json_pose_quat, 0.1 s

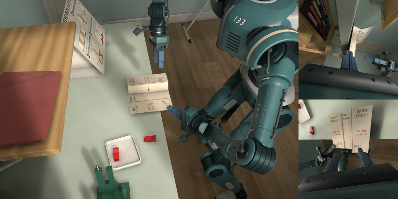R 384 -66 149, 5 29 -95, 17 -94 -28, 60. L 356 75 6, 66 -75 -4, 0 -5 100, 0. Base. Camera 505 904 869, -5 -72 -69, -99 12 -4
{"right": {"position": [0.384, -0.066, 0.149], "rotation": [0.146, -0.985, -0.080, -0.036], "gripper": 0.060}, "left": {"position": [0.356, 0.075, 0.006], "rotation": [0.645, 0.679, 0.241, 0.255], "gripper": 0.000}, "base": [0.000, 0.000, 0.000]}

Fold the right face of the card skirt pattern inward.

{"right": {"position": [0.399, -0.082, 0.141], "rotation": [0.071, -0.996, -0.044, -0.008]}, "left": {"position": [0.356, 0.075, 0.005], "rotation": [0.643, 0.681, 0.242, 0.254]}}
